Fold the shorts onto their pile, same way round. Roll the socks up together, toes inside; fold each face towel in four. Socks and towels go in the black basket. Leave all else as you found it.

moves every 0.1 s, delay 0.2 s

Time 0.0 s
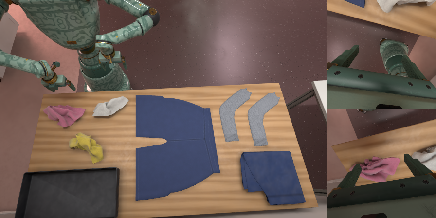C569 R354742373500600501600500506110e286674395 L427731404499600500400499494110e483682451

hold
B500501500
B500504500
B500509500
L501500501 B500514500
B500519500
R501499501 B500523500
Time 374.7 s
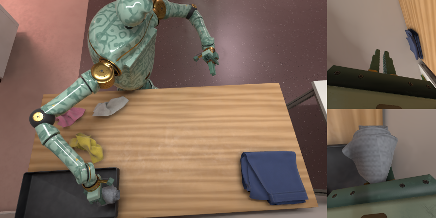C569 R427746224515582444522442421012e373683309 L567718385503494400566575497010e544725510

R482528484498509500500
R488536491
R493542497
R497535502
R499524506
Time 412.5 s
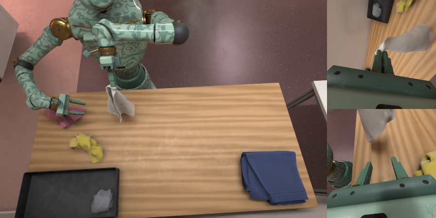C569 R390738342582557505506500400049e304716398 L444678346504571430496570571003e515645389

hold
hold
hold
hold
hold
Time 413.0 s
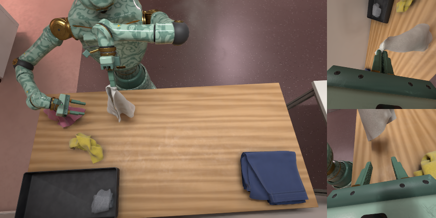C569 R390738342582557505506500400049e304716398 L444678346504571430496570571003e515645389

hold
hold
hold
hold
hold
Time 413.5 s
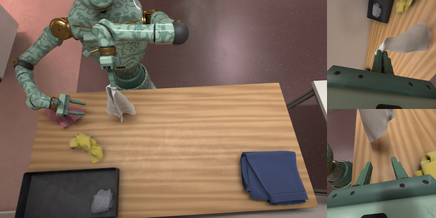C569 R390738342582557505506500400049e304716398 L444678346504571430496570571003e515645389

hold
hold
hold
hold
hold
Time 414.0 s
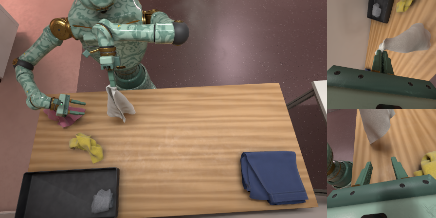C569 R390738342582557505506500400049e304716398 L444678346504571430496570571003e515645389

hold
hold
hold
hold
hold
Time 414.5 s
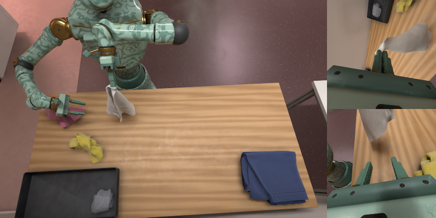C569 R390738342582557505506500400049e304716398 L444678346504571430496570571003e515645389

hold
hold
hold
hold
hold
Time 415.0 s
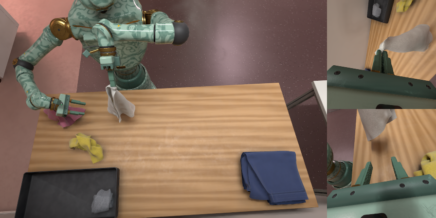C569 R390738342582557505506500400049e304716398 L444678346504571430496570571003e515645389

hold
hold
hold
hold
hold
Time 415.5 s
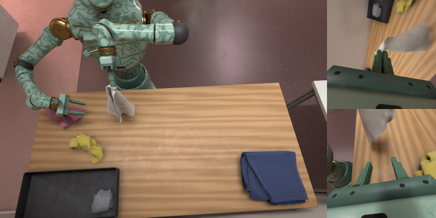C569 R390738342582557505506500400049e304716398 L444678346504571430496570571003e515645389

hold
hold
hold
hold
hold
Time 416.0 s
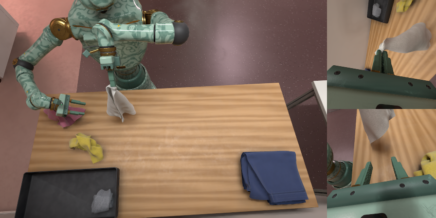C569 R390738342582557505506500400049e304716398 L444678346504571430496570571003e515645389

hold
hold
hold
hold
hold
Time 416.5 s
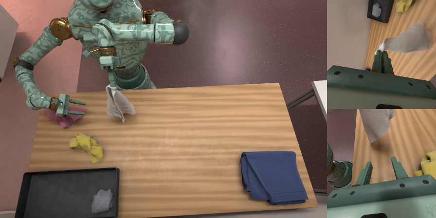C569 R390738342582557505506500400049e304716398 L444678346504571430496570571003e515645389

hold
hold
hold
hold
hold
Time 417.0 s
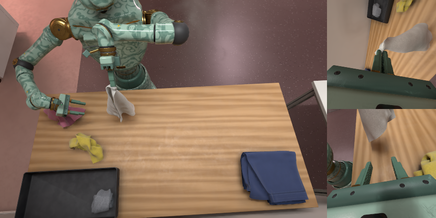C569 R390738342582557505506500400049e304716398 L444678346504571430496570571003e515645389

hold
hold
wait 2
R502499501500500499500 L501499501499502500500
R503498502500500498500 L502498501499505500500
R504498502500500497500 L502497500500508500500
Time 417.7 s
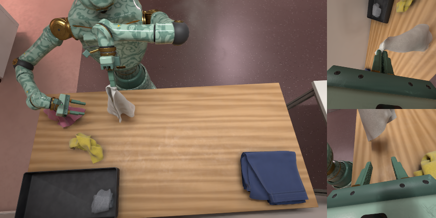C569 R391738342582557505506500400049e304716398 L444678346504571430496570571003e515645389

R505497502500500497500 L502497500500509499500
R505497502501500496500 L502496500500510500500
R505496503501500496500 L503496501500510500500
R505497503500500497500 L503496501500510500500
R505497503500500497500 L503496500500510500500
